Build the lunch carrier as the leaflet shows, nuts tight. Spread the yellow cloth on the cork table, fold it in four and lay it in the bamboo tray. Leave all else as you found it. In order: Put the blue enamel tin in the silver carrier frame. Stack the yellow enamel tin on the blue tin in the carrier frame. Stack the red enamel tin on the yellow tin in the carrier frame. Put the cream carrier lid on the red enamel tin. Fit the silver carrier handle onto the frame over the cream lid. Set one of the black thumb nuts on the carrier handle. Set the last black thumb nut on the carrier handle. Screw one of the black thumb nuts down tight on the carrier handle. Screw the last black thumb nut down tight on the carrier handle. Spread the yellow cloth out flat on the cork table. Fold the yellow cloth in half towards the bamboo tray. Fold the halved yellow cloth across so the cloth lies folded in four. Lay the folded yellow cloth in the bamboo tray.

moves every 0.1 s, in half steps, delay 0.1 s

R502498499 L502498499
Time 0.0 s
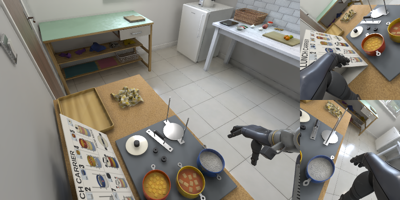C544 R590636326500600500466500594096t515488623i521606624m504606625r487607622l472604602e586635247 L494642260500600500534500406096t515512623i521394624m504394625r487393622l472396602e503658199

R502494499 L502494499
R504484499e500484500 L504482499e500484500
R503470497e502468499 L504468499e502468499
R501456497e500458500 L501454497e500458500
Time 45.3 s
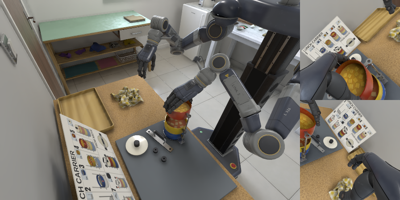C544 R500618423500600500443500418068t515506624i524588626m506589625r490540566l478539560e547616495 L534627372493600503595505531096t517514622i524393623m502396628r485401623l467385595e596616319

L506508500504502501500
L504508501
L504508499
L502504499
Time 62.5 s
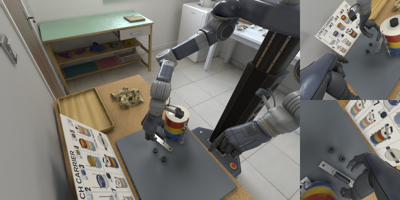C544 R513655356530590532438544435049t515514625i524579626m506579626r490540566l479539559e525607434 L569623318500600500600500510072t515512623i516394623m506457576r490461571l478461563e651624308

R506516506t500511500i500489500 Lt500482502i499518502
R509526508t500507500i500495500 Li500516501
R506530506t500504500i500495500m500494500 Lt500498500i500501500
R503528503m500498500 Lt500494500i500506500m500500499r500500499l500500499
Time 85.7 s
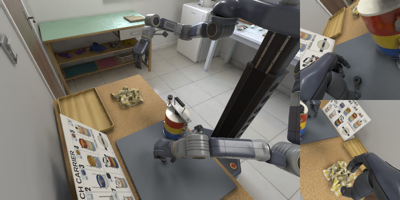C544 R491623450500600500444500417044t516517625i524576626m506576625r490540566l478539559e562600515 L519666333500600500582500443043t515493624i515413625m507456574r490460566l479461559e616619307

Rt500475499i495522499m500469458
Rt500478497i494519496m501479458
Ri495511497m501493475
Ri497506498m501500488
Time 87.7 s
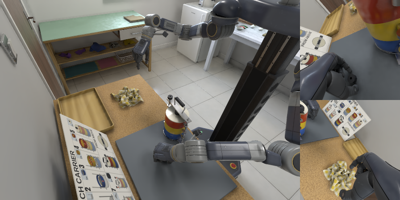C544 R491623450500600500444500417040t515509624i515585626m506543574r490540566l479539560e562600515 L519673333500600500582500443021t515479624i515430625m507456574r490460566l479461559e616622310

Lt500496500i500504500
Lt500496500i500505500
Lt500496500i500505500
Lt499496500i500505500
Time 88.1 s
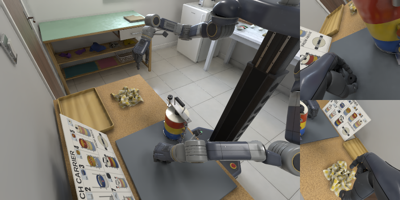C544 R491623450500600500444500417042t515508624i515586626m506543574r490540566l479539560e562600515 L519673333500600500582500443014t516474624i515434625m507456574r490460566l479461559e616622310

Lt499499500
Lt500496499i501505498r500500499
Lt501491498i501510497m500500497r500500497l500500498
Lt502487496i502513496l501500497
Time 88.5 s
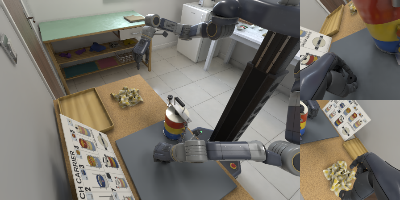C544 R491623450500600500444500417042t515508624i515586626m506543574r490540566l479539560e562600515 L519673333500600500582500443012t515473625i515436626m507456574r490460566l479461559e616622310

Li502511497m500500497r500500497
L502500499t502486496i502512496m500500497r500500497l501499497
Lt502487497m500500497r500500497
L502484499m500500497r500500497l500500498
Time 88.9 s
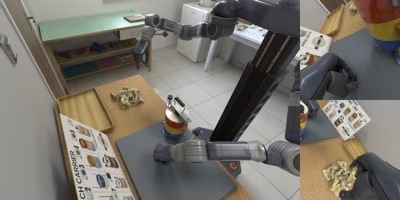C544 R491623450500600500444500417042t515508624i515586626m506543574r490540566l479539560e562600515 L519673333500600500582500443010t515472624i516438625m507456571r490460563l479461557e616622310

L502462499m500500497r500500497l500500498
L504442499501498502500
L504430501500494500500m500500497r500499497l500499498e499478479
L505416503500484500500e500472475
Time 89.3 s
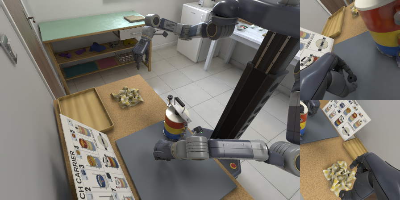C544 R491623450500600500444500417042t515508624i515586626m506543574r490540566l479539560e562600515 L519666333500600500583500444010t515472624i516438625m507456567r490460559l479460554e616620308

L508406506500474500500m500500497l500499498
L511398507500466500500
L509394508500464500500m500499498r499499499l500499499
L509392508500464500500
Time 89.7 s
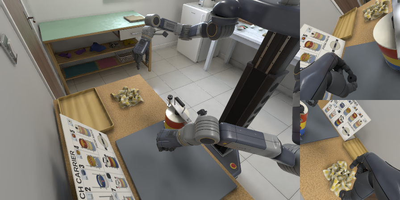C544 R491623450500600500444500417042t515508624i515586626m506543574r490540566l479539560e562600515 L521647334500600500591500459010t515472624i516438625m507456564r491459557l479459551e617615303

L510392509502464499500e472452480
L515400514502462499500r500498499
L523412520500462500500
L536432532500464500500
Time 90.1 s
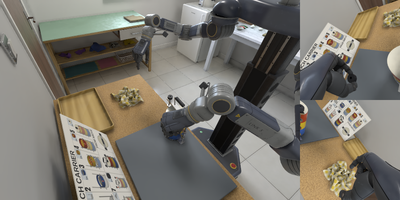C544 R491623450500600500444500417042t515508624i515586626m506543574r490540566l479539560e562600515 L522626335499600500598501482010t515472624i516438625m507455563r490459556l478459551e612606299

L549450545499464498500
L563470557499462498500
L570490565500462500500e469492515
L564512559500470500500e476502517
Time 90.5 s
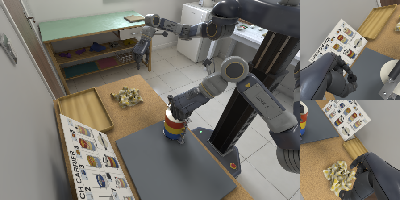C544 R491623450500600500444500417042t515508624i515586626m506543574r490540566l479539560e562600515 L530613343500600500599500510010t515472624i515438625m507455563r490457556l478458551e606601300

L549530545501480497500e485514518
L530540526501488497500e500522513
L513540508e512522504
L504526501
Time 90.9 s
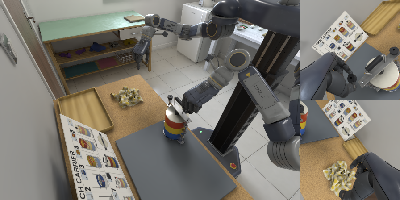C544 R491623450500600500444500417042t515508624i515586626m506543574r490540566l479539560e562600515 L542616355500600500595500530010t515472624i516438625m507455563r490457556l478458551e603603303

hold
hold
hold
L502500499
L504504501496500499500
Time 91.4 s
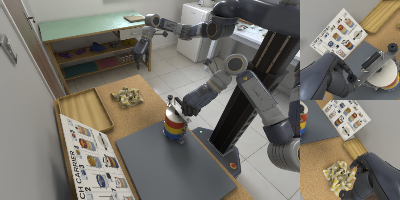C544 R491623450500600500444500417042t515508624i515586626m506543574r490540566l479539560e562600515 L543621355500600500595500531010t515472624i516438625m507455563r490457556l478458551e604605303

L504510501493500498500
L503510503493500498500
L503510501496500499500
L504510501
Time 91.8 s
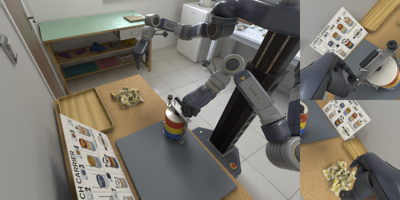C544 R491623450500600500444500417042t515508624i515586626m506543574r490540566l479539560e562600515 L543623356501600495595500531010t515472624i516438625m507455563r490457556l478458551e603605304

L504512501
L504512499t503487497i501511497
L502510499
L502510499
